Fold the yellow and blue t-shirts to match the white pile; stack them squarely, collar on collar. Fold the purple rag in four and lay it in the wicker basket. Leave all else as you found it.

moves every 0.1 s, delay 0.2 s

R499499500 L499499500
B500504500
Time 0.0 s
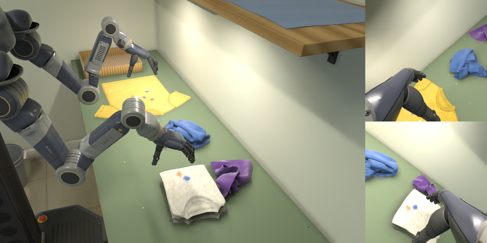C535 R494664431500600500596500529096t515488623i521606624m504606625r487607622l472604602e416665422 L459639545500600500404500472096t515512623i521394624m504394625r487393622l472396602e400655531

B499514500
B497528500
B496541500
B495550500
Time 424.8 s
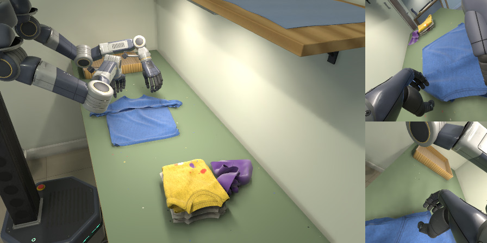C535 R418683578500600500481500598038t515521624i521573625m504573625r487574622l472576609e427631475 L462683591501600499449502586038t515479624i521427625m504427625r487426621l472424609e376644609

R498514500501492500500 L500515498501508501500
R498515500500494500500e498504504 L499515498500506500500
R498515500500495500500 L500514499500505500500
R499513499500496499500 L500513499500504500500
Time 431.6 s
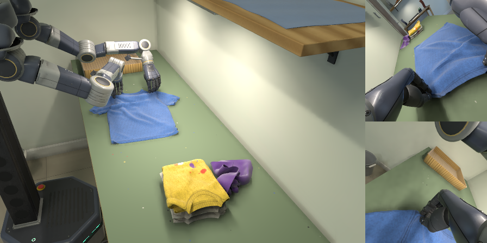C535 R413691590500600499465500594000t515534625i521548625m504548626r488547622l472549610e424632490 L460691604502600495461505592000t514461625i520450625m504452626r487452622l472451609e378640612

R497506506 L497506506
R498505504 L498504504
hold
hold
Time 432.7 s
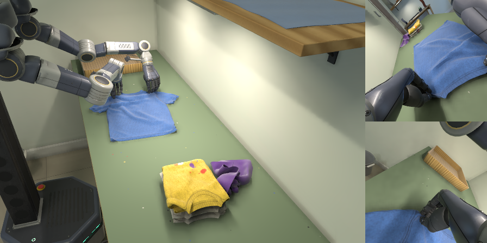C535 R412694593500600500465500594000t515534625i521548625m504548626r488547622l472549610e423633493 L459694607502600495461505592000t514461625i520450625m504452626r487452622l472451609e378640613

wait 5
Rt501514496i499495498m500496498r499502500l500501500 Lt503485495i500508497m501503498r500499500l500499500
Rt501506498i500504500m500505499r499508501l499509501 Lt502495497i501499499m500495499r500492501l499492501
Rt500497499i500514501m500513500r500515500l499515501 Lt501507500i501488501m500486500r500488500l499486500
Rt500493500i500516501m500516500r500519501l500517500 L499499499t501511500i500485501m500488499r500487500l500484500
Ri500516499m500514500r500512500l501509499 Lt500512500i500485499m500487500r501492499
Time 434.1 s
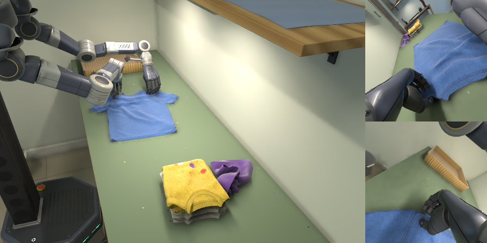C535 R412694593500600500465500594024t515527624i521567625m504566625r487567622l472567609e423633493 L459694607502600495461505592023t515472624i521434625m504435625r487436621l472433610e378640613

hold
hold
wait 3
R499495501t500494500i500506500m500506500r500506500l500506500 L499495500t500506500i500494500m500494500r500494500l500494500
R498491503 L498490502
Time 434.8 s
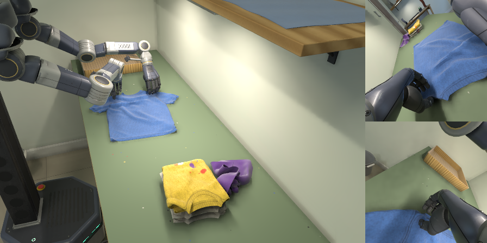C535 R412694593500600500465500594024t515527625i521566626m504566626r487567621l472569609e423633493 L459694607502600495461505592023t515472624i521435625m504434625r487434622l472432610e378640613

R498486504 L497485503
R498482502500501500500 L497482503
R499479498501504500500 L499480502500496499500
R502479494502508500500e508490489 L500480500499491499500
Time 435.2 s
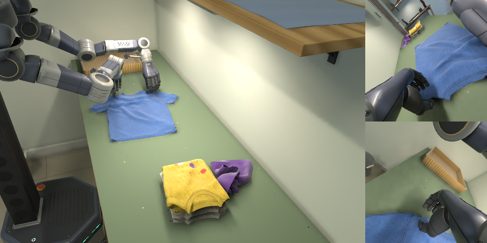C535 R411688595500600500466500594036t515521625i521572626m504572626r487573622l472574609e423630494 L458688608502600495461505592034t515478624i521429625m504428625r487428622l472427610e377639614

R508477486502512500500 L501480498498487499500
R514475478502515500500 L504479498498485498500
R518476471502516500500 L505480498498484498500
R521477468502515500500 L507481498498484498500
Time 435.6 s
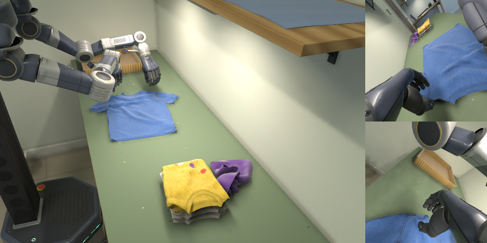C535 R415678590500600503483497599036t515521625i521572626m504572626r487573622l472575609e427626485 L459679609505600494445508583034t515478624i521429625m504428625r487428622l472427610e373643616

R523480466502515501500e505494462 L507483498497484498500
R524485465502515501500 L506486497497484498500e494505501
R524491467502515500500 L506490497499486498500
R523496469501515500500 L505493497499487499500
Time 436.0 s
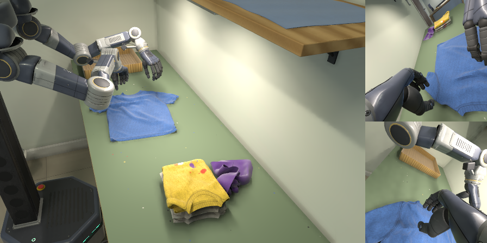C535 R425669575501600506507494600036t515521625i521572626m504572626r487573622l472575609e429625468 L463672608510599491426513566034t515478624i521429625m504428625r487428622l472427610e369646616

R524499471501515500500 L505496497499488499500
R526500471501515499500 L505497497500489499500
R527500471501514499500e492503475 L505497496500489499500
R528500472501514499500e492502477 L505497495500489499500
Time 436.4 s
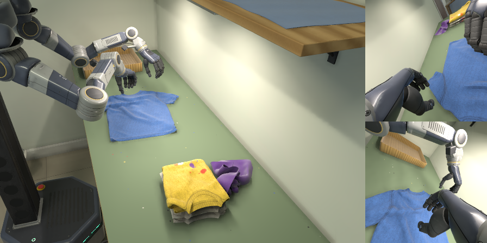C535 R437669562503600508530491595036t515521625i521572626m504572626r487573622l472575609e426627454 L466670607512599493415514551034t515478624i521429625m504428625r487428622l472427610e367648614

R529499472501515499500e492502480 L505497495500489499500
R530499471501515499500 L505497495500489499500
R533500471501515499500 L505497494500489499500
R534500471501515499500 L505498494500489499500
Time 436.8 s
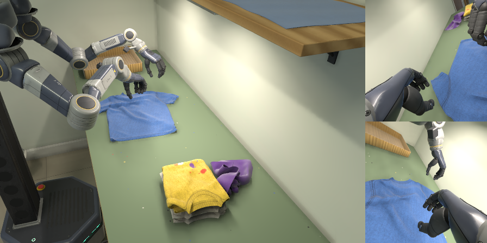C535 R450669549506599509550489586036t515521625i521572626m504572626r487573622l472575609e422629444 L468669605515599495408516536034t515478624i521429625m504428625r487428622l472427610e366651612

R535499471501514499500e493500487 L505499495500489499500
R534499472501514499500e495498489 L504498495500490499500
R528499477501512499500 L503498495500492499500
R520500483501508499500 L502499496500494499500
